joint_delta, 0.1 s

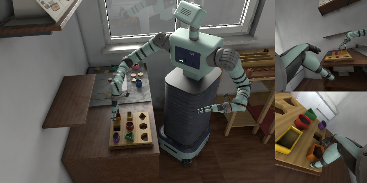R joints 50 46 -41 83 71 -61 24, 611 -207 58, 2 0 -100, 88 48 1, 62, tips 13 1 105, 20 78 105, 5 75 105. L joints -25 19 24 135 117 -67 -8, 309 248 163, 27 -74 -62, -84 14 -53, 81, tips 13 10 103, 18 -89 104, 3 -90 105. Torso joints 204. Base. Camera 1148 553 1005, -55 -55 -63, -67 74 -6

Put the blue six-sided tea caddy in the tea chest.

R499501500502500499501499t500501500i500498500m501501500 B500500500
